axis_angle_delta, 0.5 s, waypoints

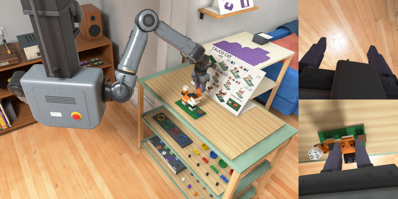R 277 -658 958, 13 -15 -98, -75 -66 0, 30. L 535 176 602, 0 0 -100, 0 -100 0, 94. Base. Camera -851 -429 1755, 78 5 -62, 8 -100 2

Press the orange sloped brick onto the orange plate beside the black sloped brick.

right position: 0.1 0.2 -1.1; rotation: 0.00 0.00 -1.00 1.5; gripper: 1.9
left position: -0.1 0.0 0.0
base: 0.0 0.0 0.0
